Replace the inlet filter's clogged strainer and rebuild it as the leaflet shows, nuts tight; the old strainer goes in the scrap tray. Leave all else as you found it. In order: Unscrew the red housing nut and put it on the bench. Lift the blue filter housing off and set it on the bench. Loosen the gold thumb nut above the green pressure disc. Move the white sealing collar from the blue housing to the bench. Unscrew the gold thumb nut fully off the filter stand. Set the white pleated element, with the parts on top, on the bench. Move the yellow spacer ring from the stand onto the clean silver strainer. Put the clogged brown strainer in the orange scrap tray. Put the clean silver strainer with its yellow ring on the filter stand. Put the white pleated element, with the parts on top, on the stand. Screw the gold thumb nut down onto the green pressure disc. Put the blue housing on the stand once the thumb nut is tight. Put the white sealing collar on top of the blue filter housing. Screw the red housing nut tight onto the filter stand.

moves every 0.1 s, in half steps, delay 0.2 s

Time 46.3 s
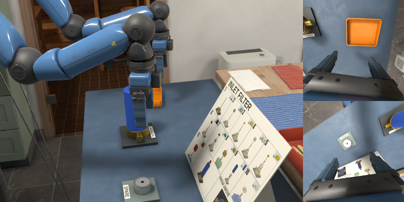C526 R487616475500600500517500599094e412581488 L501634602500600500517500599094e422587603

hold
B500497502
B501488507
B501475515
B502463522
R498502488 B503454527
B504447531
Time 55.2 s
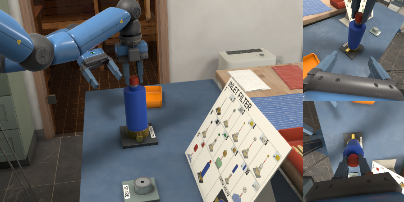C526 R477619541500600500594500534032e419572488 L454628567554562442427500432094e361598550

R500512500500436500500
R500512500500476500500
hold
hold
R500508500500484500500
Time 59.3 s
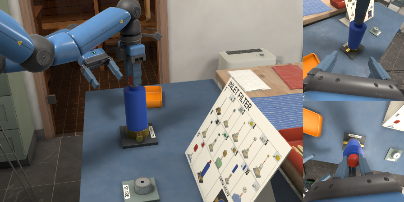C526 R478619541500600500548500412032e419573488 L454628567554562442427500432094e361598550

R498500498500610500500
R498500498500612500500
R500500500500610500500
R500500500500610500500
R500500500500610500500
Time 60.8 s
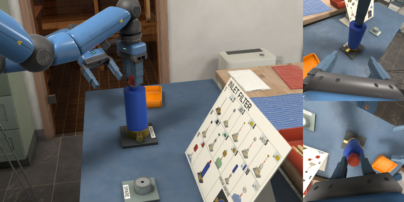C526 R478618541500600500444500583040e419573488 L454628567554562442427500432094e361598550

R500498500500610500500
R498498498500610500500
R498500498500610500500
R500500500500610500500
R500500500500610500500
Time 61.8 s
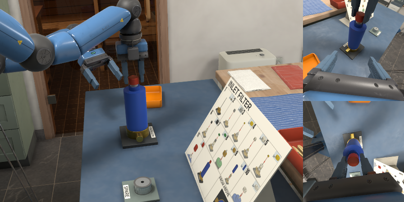C526 R478618541500600500600500507040e419572488 L454628567554562442427500432094e361598550

R500500500500560500500
R500500500500506500500
R500500498500450500500
R500500500500410500500
R500500500500394500492
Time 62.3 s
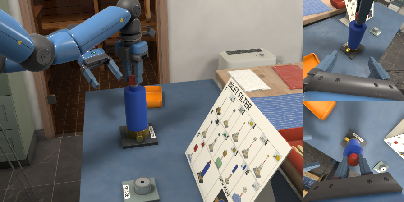C526 R478618541500600500583500445032e419572488 L454628567554562442427500432094e361598550

R500500500500390500500
R500500498500388500500
R500500498500388500500
R500500498500390500500
R500500500500390500500
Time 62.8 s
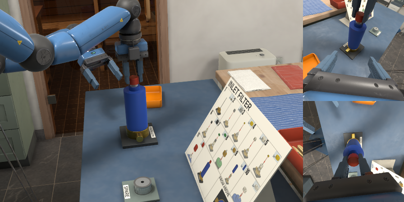C526 R477618541500600500593500537032e419572488 L454628567554562442427500432094e361598550

R500500500500390500500
R500500500500390500500
R500500500500390500500
R500498500500388500500
R500498500500390500500
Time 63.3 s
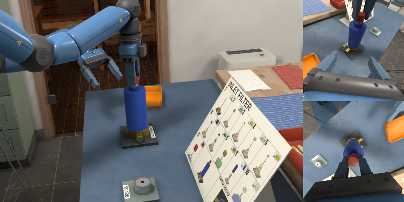C526 R477618541500600500515500599032e419573488 L454628567554562442427500432094e361598550

R500498500500390500500
R500498500500388500500
R500498500500390500500
R500498500500390500500
R500498500500390500500
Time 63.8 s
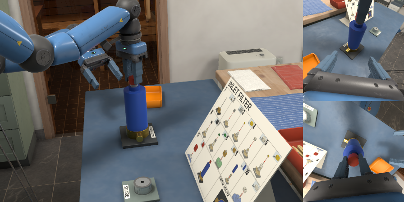C526 R477618541500600500422500562032e419573488 L454628567554562442427500432094e361598550

R500498500500390500500
R500498500500390500500
R500498500500390500500
R500498500500388500500
R500498500500388500500
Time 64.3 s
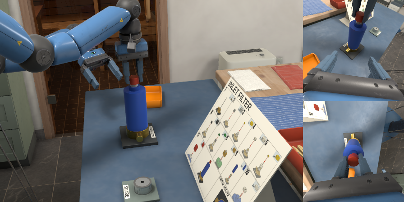C526 R478618541500600500407500464032e419573488 L454628567554562442427500432094e361598550

R500498500500390500500
R500498500500390500500
R500498500500390500500
R500498500500390500500
R500498500500396500500
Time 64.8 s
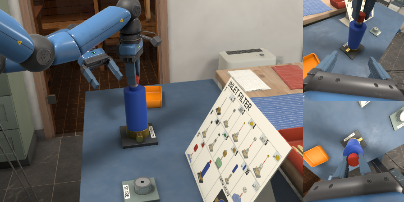C526 R478618541500600500484500401032e419572488 L454628567554562442427500432094e361598550

R500498500500434500500
hold
hold
hold
R500498500500504500510
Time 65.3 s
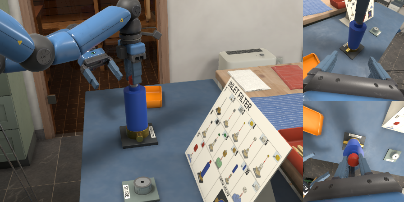C526 R478618541500600500552500415032e419572488 L454628567554562442427500432094e361598550

R500498500500516500509
R500498500500552500500
R500498500500590500500
R500500498500608500500
R500500498500610500500
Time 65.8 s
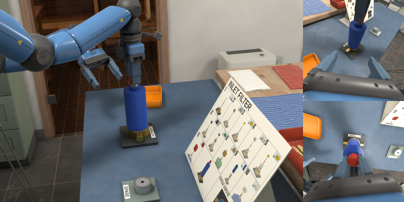C526 R478618541500600500536500407037e419572488 L454628567554562442427500432094e361598550

R498500500500610500500
R498500500500610500500
R498500500498610500500
R500500500500612500500
R500500500500610500500
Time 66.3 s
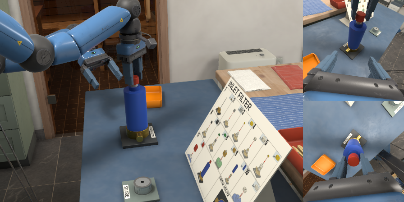C526 R478618541500600500438500421041e419573488 L454628567554562442427500432094e361598550

R500500498500610500500
R500500500500610500500
R500500500500610500500
R500500500500610500500
R500500500500612500500
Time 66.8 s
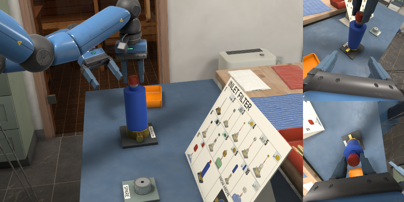C526 R478618541500600500401500514041e419573488 L454628567554562442427500432094e361598550

R500500500500610500500
R500498500500610500500
R498498500500610500500
R498500500500610500500
R500500500500610500500
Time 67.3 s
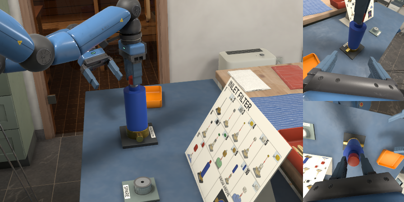C526 R478618541500600500463500593041e419572488 L454628567554562442427500432094e361598550

R500500500500610500500
R500500500500610500500
R500500498500610500500
R500498500500612498500
R500498500500612498500
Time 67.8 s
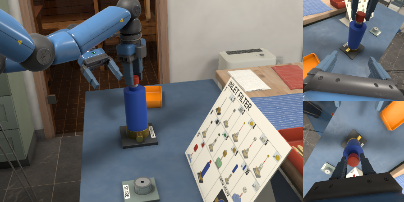C526 R478618541500600500562501579041e419572488 L454628567554562442427500432094e361598550

R498500500500610500500
R500500500502610500500
R500500500500610500500
R500500498500602500484
R500500500500560500500
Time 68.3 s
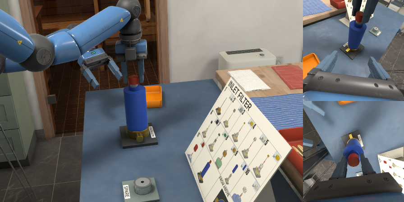C526 R478618541500600500599500486041e419572488 L454628567554562442427500432094e361598550

R500500500500508500500
R500498500500452498500
R500498500500408498500
R500498500500392500493
R500498500500390498500
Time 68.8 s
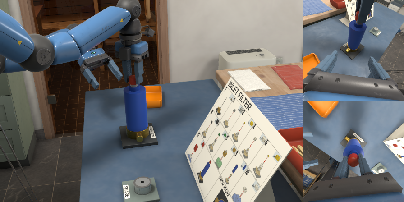C526 R477618541500600500590500456032e419572488 L454628567554562442427500432094e361598550

R500498500500390500500
R500496500500388500500
R500496500500390500500
R500496500500390500500
R500496500500390500500
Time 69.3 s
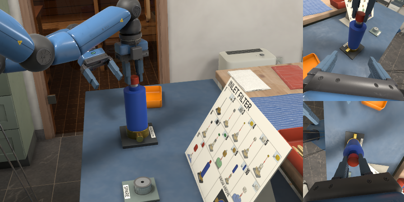C526 R478618541500600500583500555032e419572488 L454628567554562442427500432094e361598550

R500496500500390500500
R500496500500388500500
R500494500500390500500
R500494500500390500500
R500494500500388500500
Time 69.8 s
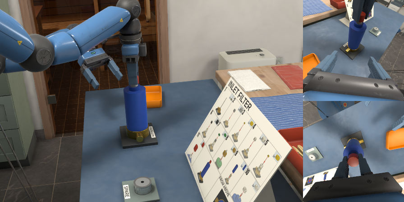C526 R478618541500600500494500600032e419573488 L454628567554562442427500432094e361598550

R500494500500390500500
R500494500500390500500
R500494500500390500500
R500492500500390500500
R500492500500390500500
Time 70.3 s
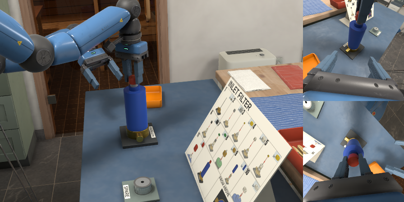C526 R478618541500600500411500545032e419573488 L454628567554562442427500432094e361598550

R500492500500388500500
R500492500500388500500
R500492500500390500500
R500492500500390500500
R500490500500390500500
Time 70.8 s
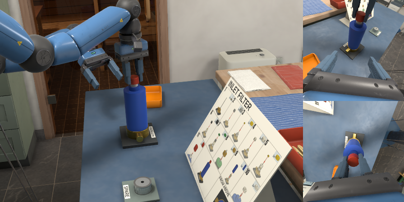C526 R478618541500600500416500445032e419573488 L454628567554562442427500432094e361598550

R500490500500390500500
R500490500500390500500
R500490500500390500500
R500490500500396500500
R500490500500436500500
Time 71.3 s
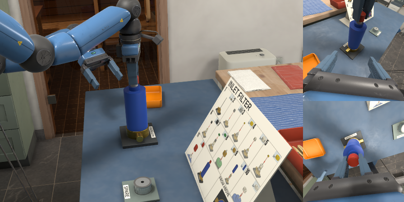C526 R478618541500600500505500400032e419573488 L454628567554562442427500432094e361598550

R500490500500478498500
hold
R500490500500500500500
hold
hold
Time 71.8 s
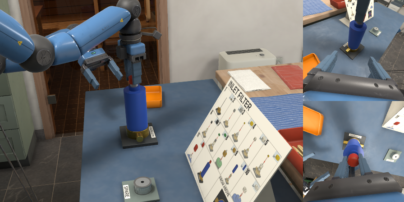C526 R478618541499600500552500415032e419573488 L454628567554562442427500432094e361598550

R500490500500500500510
R500490500500500498509
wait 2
R496502498498502502500
R498502498498506502500
R500502498500516500500
